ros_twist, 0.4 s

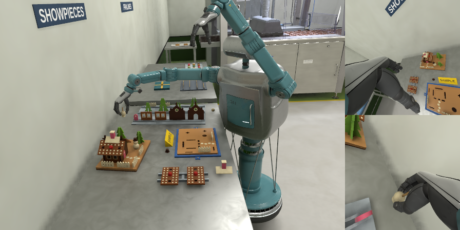R 650 -540 71, 1 -1 -100, 97 -24 1, 26, tips 15 25 124, 24 66 125, 7 66 125. L 496 9 525, 6 0 -100, -100 0 -6, 96, tips 15 12 123, 21 -106 124, 4 -106 125. Base. Camera 1440 892 711, -59 -71 -39, -75 66 -6

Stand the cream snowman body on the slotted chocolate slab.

right_twist: {linear: {x: -0.061, y: 0.167, z: 0.029}, angular: {x: -0.02, y: 0.05, z: 0.42}}
right_gripper: {position: 0.012}
right_thumb: {thumb_x: 0.000, thumb_y: 0.000, thumb_z: 0.000}
right_index: {index_x: 0.000, index_y: 0.000, index_z: 0.000}
right_middle: {middle_x: 0.000, middle_y: 0.000, middle_z: 0.000}
left_twist: {linear: {x: 0.000, y: 0.000, z: 0.000}, angular: {x: 0.00, y: 0.00, z: 0.00}}
left_gripper: {position: 0.096}
left_thumb: {thumb_x: 0.000, thumb_y: 0.000, thumb_z: 0.000}
left_index: {index_x: 0.000, index_y: 0.000, index_z: 0.000}
left_middle: {middle_x: 0.000, middle_y: 0.000, middle_z: 0.000}
cmd_vel: {linear: {x: 0.000, y: 0.000}, angular: {z: 0.000}}
